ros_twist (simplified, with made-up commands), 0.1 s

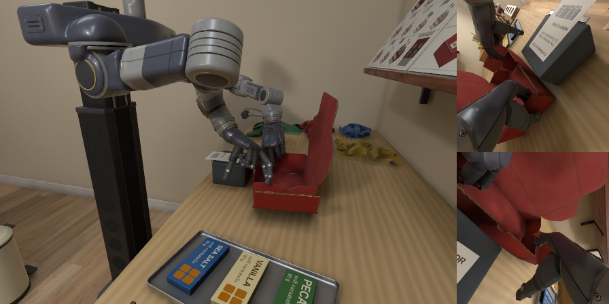R 393 -101 76, 5 -41 -91, 100 -3 7, 96, tips 15 -13 123, 24 106 124, 6 106 125, -10 40 66, -21 39 60. L 442 119 38, 24 11 -96, 2 99 12, 8, tips 16 -34 124, 23 -58 125, 6 -58 124, -10 -41 58, -22 -40 55. Base. Camera 525 -714 378, -27 90 -34, 96 28 -1

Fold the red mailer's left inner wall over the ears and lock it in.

right_twist: {linear: {x: 0.008, y: 0.000, z: -0.039}, angular: {x: 0.00, y: 0.00, z: 0.00}}
right_gripper: {position: 0.096}
right_thumb: {thumb_x: 0.000, thumb_y: 0.000, thumb_z: 0.000}
right_index: {index_x: 0.000, index_y: 0.000, index_z: 0.000}
right_middle: {middle_x: 0.000, middle_y: 0.000, middle_z: 0.000}
right_ring: {ring_x: 0.000, ring_y: 0.000, ring_z: 0.000}
right_little: {little_x: 0.000, little_y: 0.000, little_z: 0.000}
left_twist: {linear: {x: 0.000, y: 0.000, z: 0.000}, angular: {x: 0.00, y: 0.00, z: 0.00}}
left_gripper: {position: 0.004}
left_thumb: {thumb_x: 0.000, thumb_y: 0.000, thumb_z: 0.000}
left_index: {index_x: 0.000, index_y: 0.000, index_z: 0.000}
left_middle: {middle_x: 0.000, middle_y: 0.000, middle_z: 0.000}
left_ring: {ring_x: 0.000, ring_y: 0.000, ring_z: 0.000}
left_little: {little_x: 0.000, little_y: 0.000, little_z: 0.000}
cmd_vel: {linear: {x: 0.000, y: 0.000}, angular: {z: 0.00}}
